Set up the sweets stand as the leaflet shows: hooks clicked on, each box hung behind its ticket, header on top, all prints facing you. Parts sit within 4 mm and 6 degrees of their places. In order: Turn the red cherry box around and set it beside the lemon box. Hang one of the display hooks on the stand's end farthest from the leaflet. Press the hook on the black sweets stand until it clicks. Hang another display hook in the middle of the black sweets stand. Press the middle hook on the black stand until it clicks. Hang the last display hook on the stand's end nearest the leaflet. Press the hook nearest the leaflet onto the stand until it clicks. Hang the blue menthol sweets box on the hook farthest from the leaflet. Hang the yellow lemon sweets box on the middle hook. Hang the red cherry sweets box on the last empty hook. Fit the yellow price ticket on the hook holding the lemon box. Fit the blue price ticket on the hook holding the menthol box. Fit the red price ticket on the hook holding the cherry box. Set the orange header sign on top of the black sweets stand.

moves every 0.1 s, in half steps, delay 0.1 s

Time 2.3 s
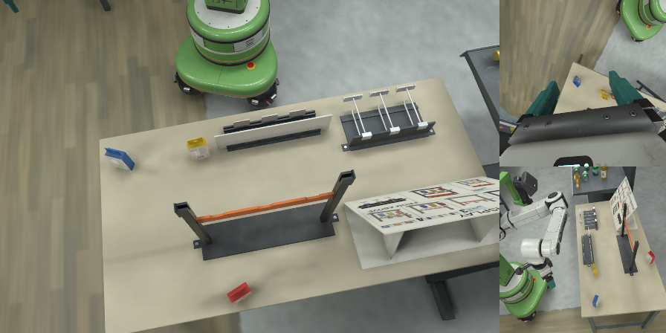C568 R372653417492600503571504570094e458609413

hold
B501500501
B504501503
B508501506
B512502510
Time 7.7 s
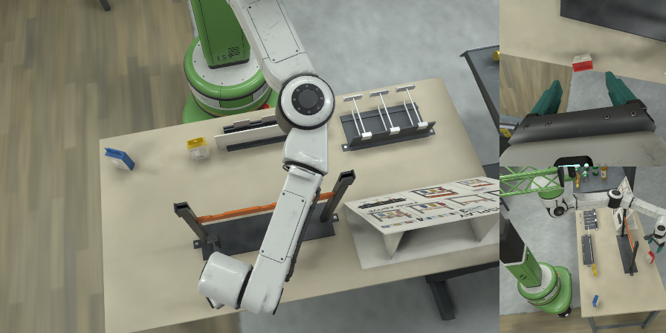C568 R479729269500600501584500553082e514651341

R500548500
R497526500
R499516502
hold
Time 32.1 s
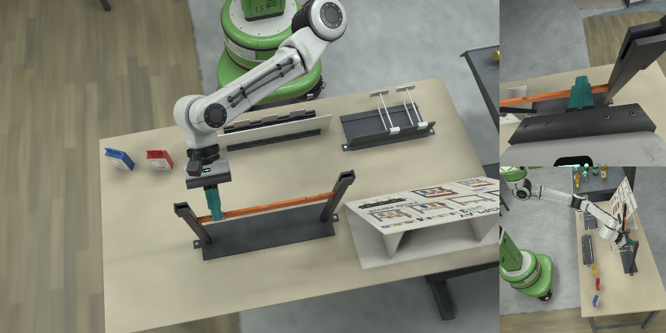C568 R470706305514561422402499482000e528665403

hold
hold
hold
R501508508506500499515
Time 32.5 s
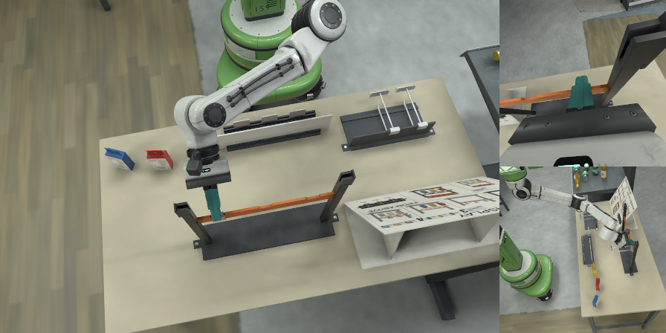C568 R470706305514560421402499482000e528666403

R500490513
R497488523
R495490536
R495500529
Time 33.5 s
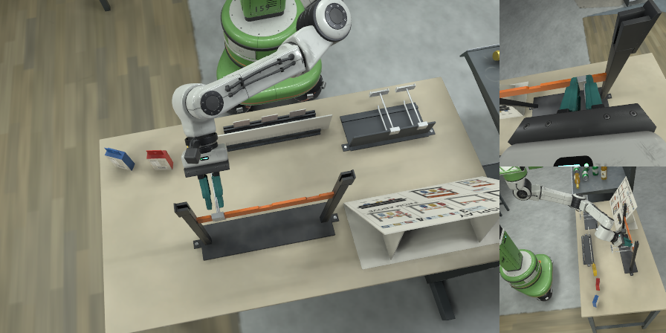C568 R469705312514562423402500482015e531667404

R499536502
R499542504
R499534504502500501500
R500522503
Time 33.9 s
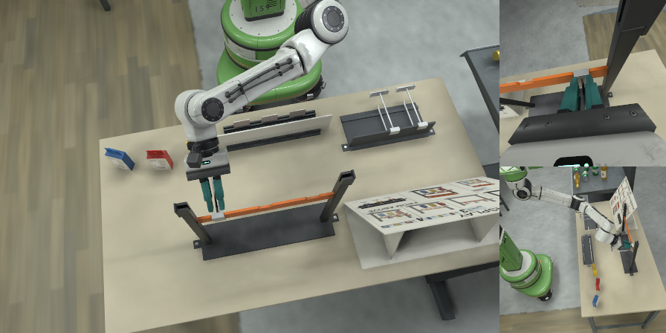C568 R469712312514562423402500482015e530669405

hold
hold
R499498502500500500485
hold
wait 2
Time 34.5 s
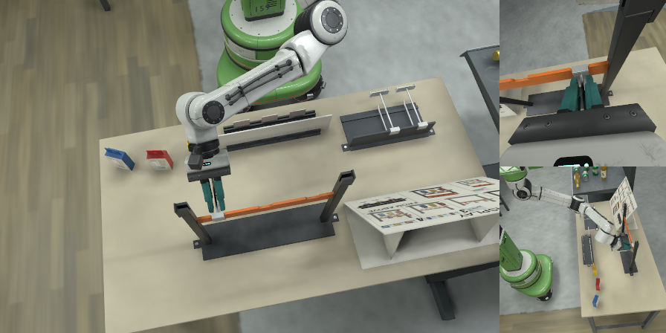C568 R469714312514563423402500482015e529671406

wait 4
R500494500
R500490500
hold
hold
R500494500
R500498500498500499516
hold
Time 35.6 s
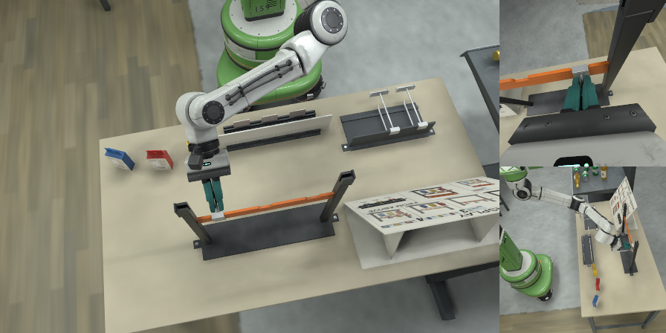C568 R469714312514563424402500482008e529670406

hold
R500500500
hold
hold
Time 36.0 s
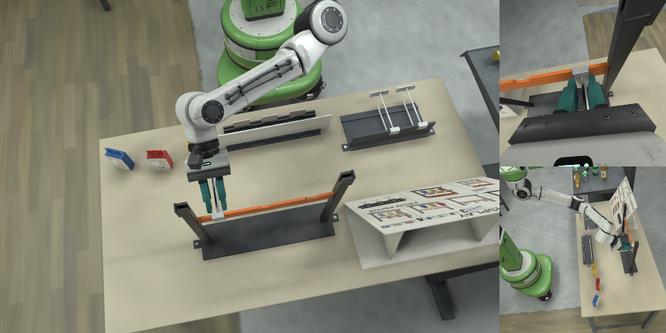C568 R469713312514562423402500482024e529670405

hold
hold
hold
R499472512
R502446524
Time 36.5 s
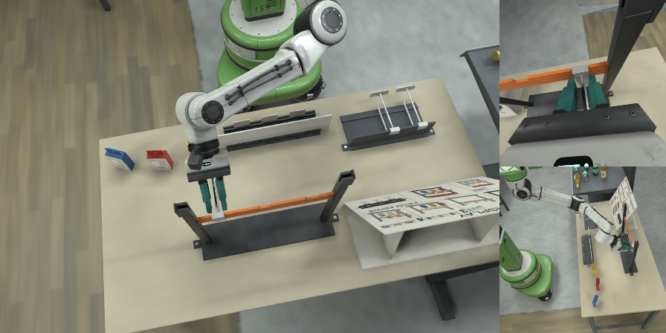C568 R469713312514563423402500482024e529670405

R530448540
R560472556
R580494564
R587510564
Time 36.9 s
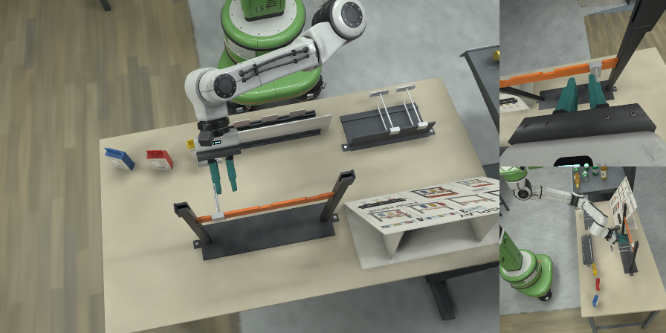C568 R478704322514562423402500482024e540670408

R591516562
R593518563
R591520565500498500500
R590520564
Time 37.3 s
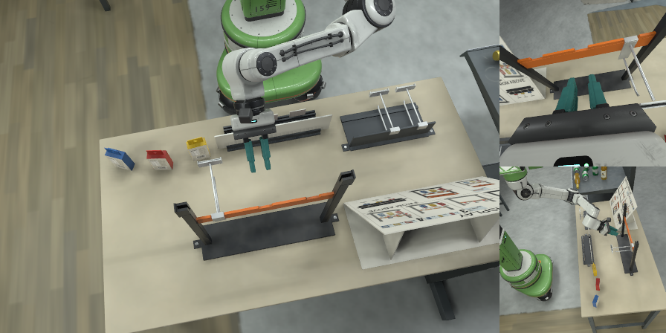C568 R497707336514562423402500482024e559676420

R590522564
R590524564
R590526564
R588526563
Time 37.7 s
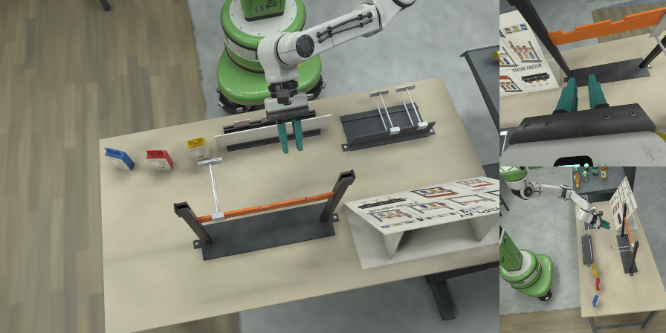C568 R516712350514562423402500482024e576679439

R588526563
R589528561e554490604
R587530561
R587532561
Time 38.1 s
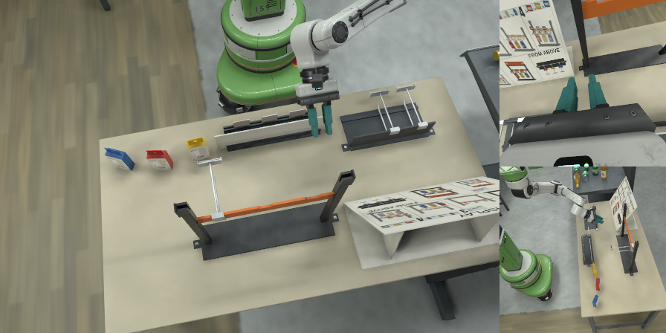C568 R536718363515562423402500481024e589678460

R587534561
R587534561e529470600
R585536560
R585538560
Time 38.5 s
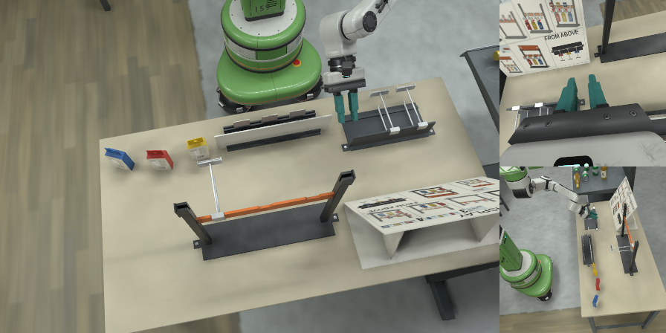C568 R555726376515562423402500481024e598672482

R585538560500500500500
R585538560e507464576
R585538560e502468572
R585542557
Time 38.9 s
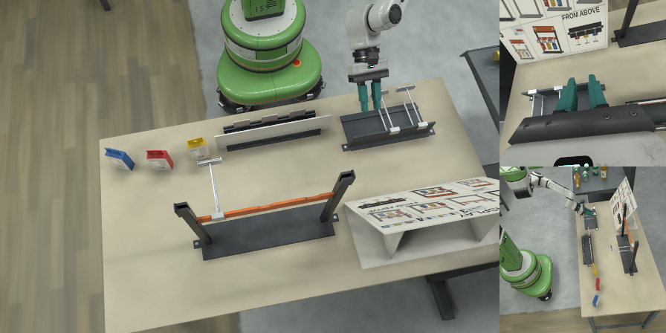C568 R573734389515562423402500481024e601664500

R577552544
R566560525
R543556503
R521542489
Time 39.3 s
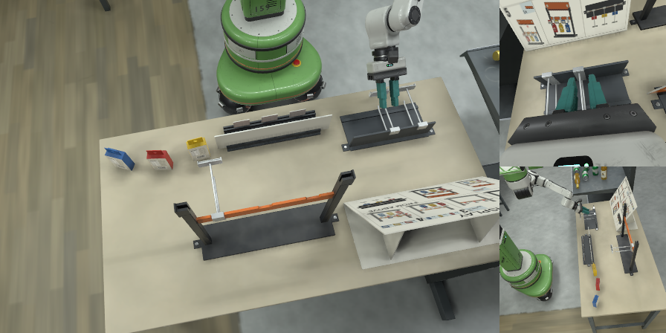C568 R589746397515562423402500481024e600661509

R507528485
R504514491
R501506496
hold
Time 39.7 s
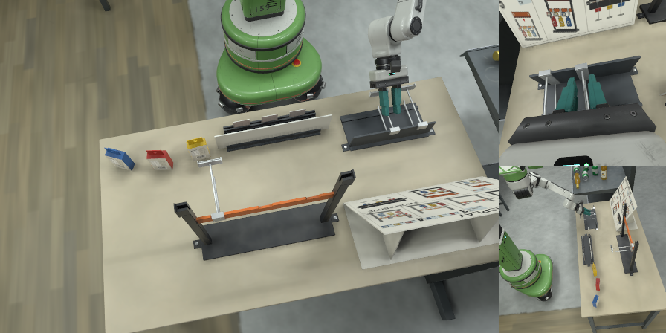C568 R591751395515562423402500481024e600664505

hold
hold
R501514488500500500494
R505530476
R506536472
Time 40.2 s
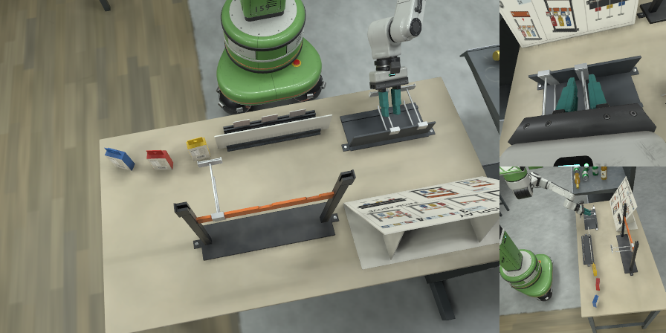C568 R591753393515562423402500481024e599666504

R504532478
R501518488
hold
R500500500
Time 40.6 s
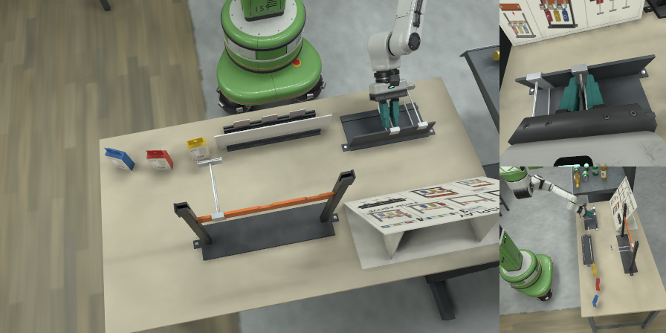C568 R592759389515562423402500481018e598670498

R502500501500500500482
hold
hold
hold
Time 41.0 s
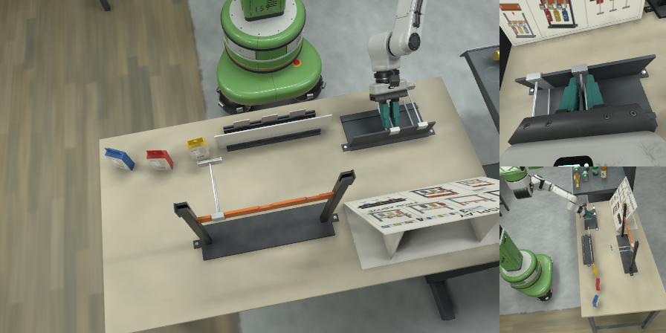C568 R592759389515562423402500481017e598670498

hold
hold
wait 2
R498476499
R498452499e511472511
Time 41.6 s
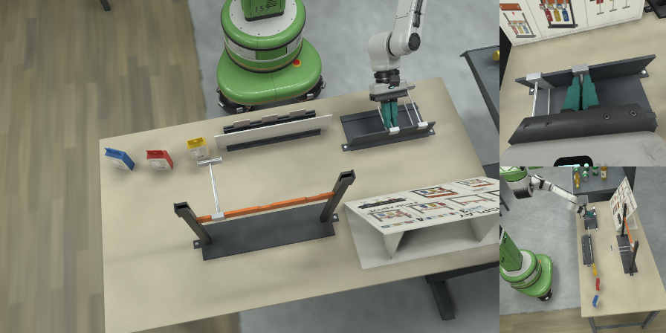C568 R592759389515562423402500481008e598670498

R498432503e518456516
R495420504
R478412493
R457410480
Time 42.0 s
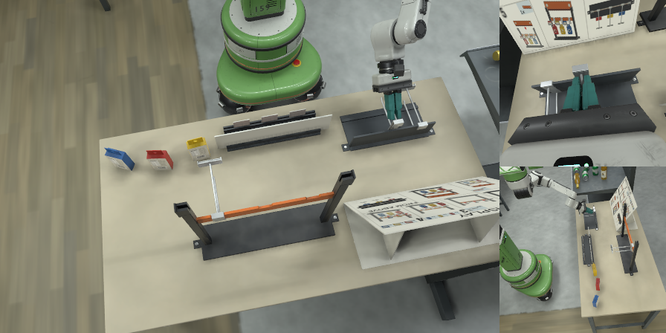C568 R591746389515562423402500481008e602661500

R436426466
R422446453e500514457
R413462446
R410468443
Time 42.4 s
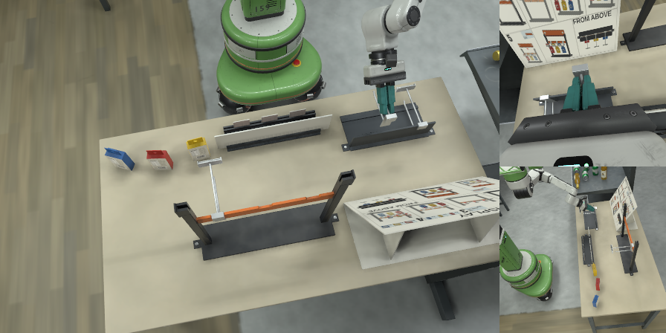C568 R579730382515562423402500481008e604656495

R411468442
R411468442e481538420
R410468443
R410470443
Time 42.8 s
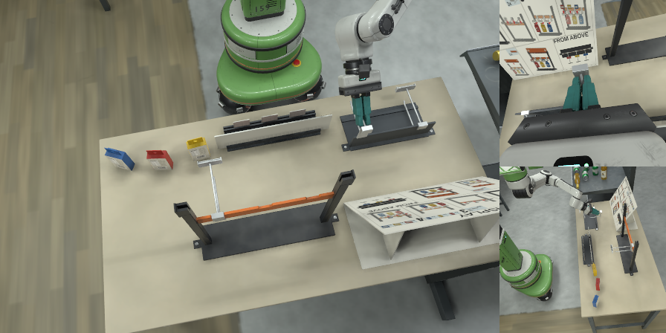C568 R559723370515562423402500481008e601664478

R411470442
R411468442
R411468445e453520406
R410468443
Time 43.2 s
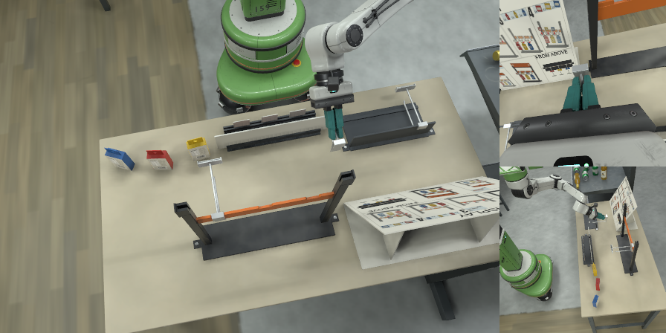C568 R540716357515562423402500481008e594669457

R410468443
R410468443
R411470445
R411468445
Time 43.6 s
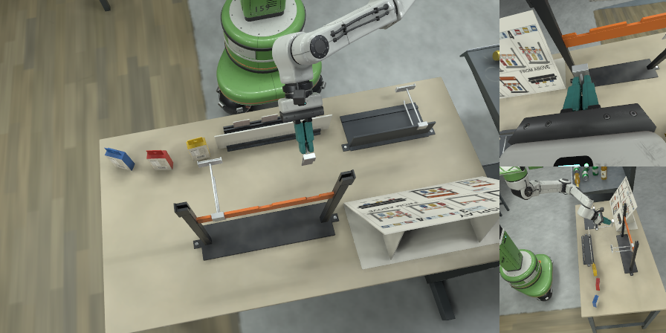C568 R520710345515562423402500481008e581670436

R410468443
R415470440
R436482429
R461494420
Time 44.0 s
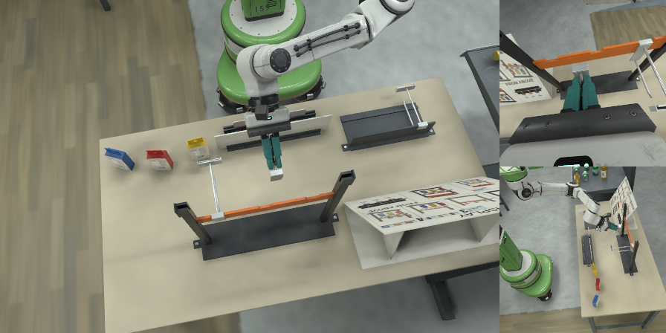C568 R501704333515562423402500481008e565667419

R484506435
R499514459
R505514481
R505510494
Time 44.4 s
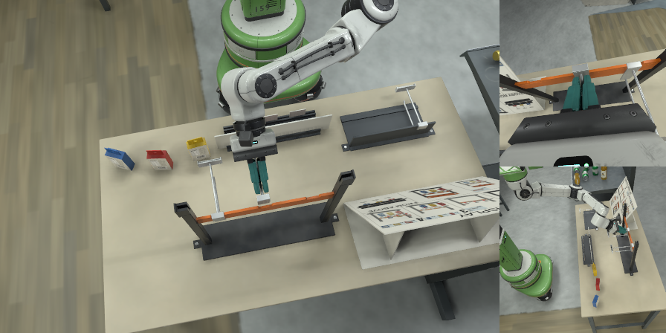C568 R495705319515562423402500481008e556665411

R503506500
hold
hold
hold
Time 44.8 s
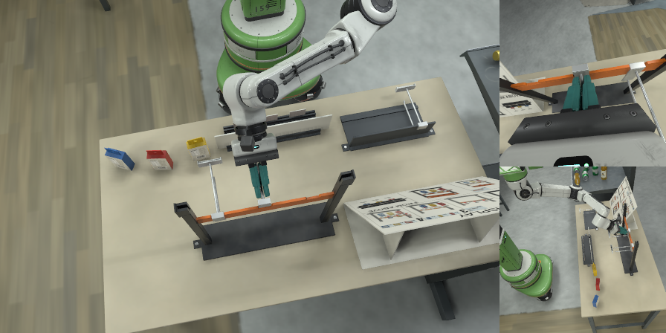C568 R496706318515562423402500481008e555666412

hold
R501504498499500502500
R502510497
R503516500500500503500
R500518500
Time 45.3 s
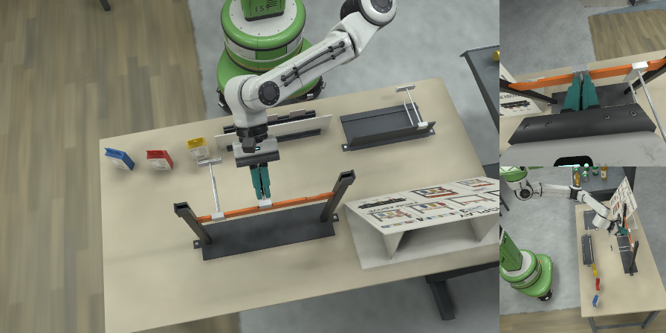C568 R496708318514562423402499481008e556666412

R500520500500500500500
R500518500
R499514502
R499510502500500500511
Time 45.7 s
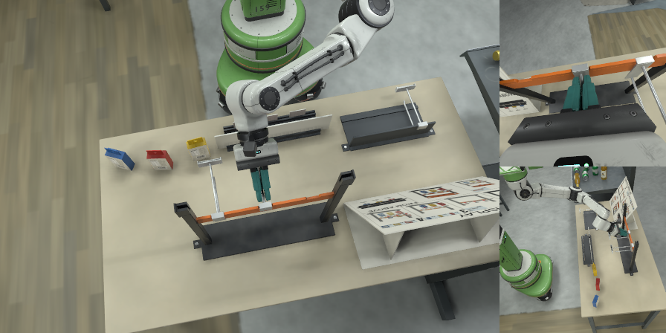C568 R496712318514562423402499481008e555668413

hold
hold
hold
R500500500
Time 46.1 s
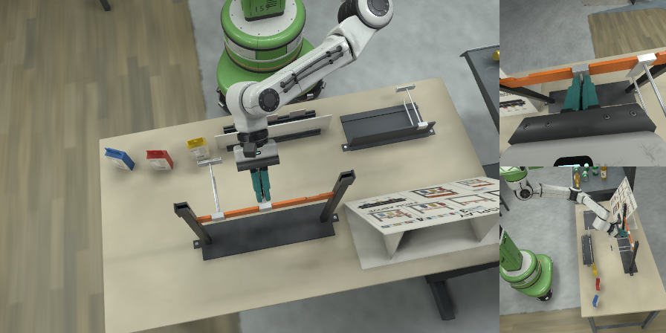C568 R496713318514562423402499481011e555669413

hold
hold
hold
R501474498
R500452493500500497481
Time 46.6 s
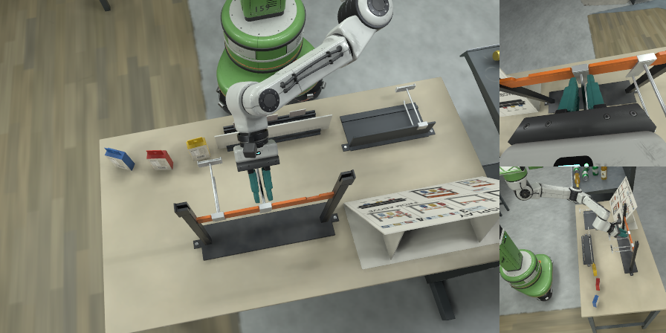C568 R496713318514562423402499481019e555669413

R503450482
R505466474
R506486472
R504502475
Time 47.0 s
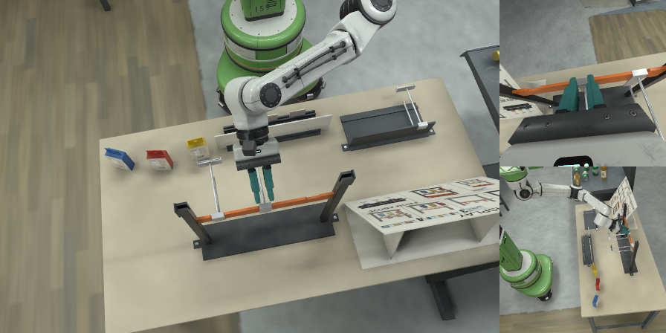C568 R497704314515562423402500481018e555664410

R503516487
R501522496
R499524502
R499530502
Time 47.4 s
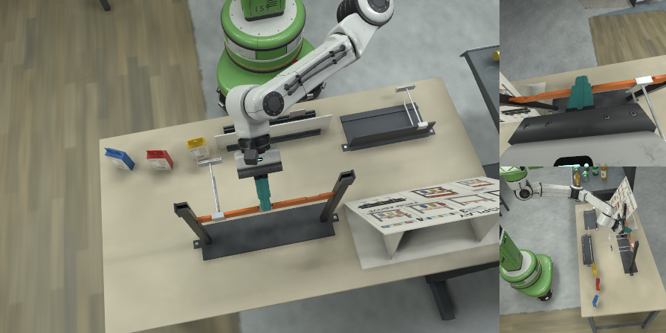C568 R497706311515561422402500481000e553664410

R500532503
hold
hold
hold
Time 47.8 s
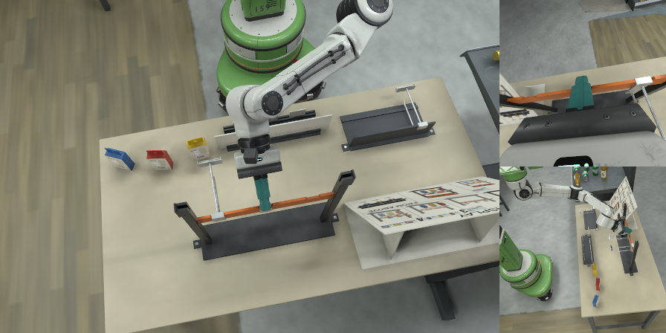C568 R497706310514559421402499482000e553665410

R501508506507500500515
R499488512
R496486525
R495492536
